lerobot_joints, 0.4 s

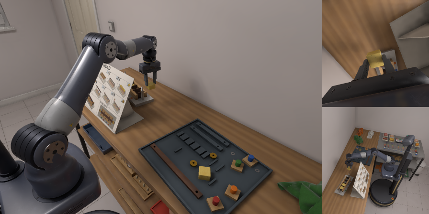R joints -21 61 35 0 84 -58, 657 222 165, 0 0 -100, -98 19 0, 41. Torso joints 575. Base. Camera 69 -523 649, 55 61 -57, 74 -67 0
{"j1.pos": -20.6, "j2.pos": 61.0, "j3.pos": 34.9, "j4.pos": -0.2, "j5.pos": 83.9, "j6.pos": -58.4, "grip.pos": 37, "t1.pos": 574.9, "forward.pos": 0.0, "left.pos": 0.0, "turn_left.pos": 0.0}

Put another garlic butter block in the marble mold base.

{"j1.pos": -20.6, "j2.pos": 61.0, "j3.pos": 34.8, "j4.pos": -0.3, "j5.pos": 84.0, "j6.pos": -58.4, "grip.pos": 35, "t1.pos": 574.9, "forward.pos": 0.0, "left.pos": 102.4, "turn_left.pos": 0.0}
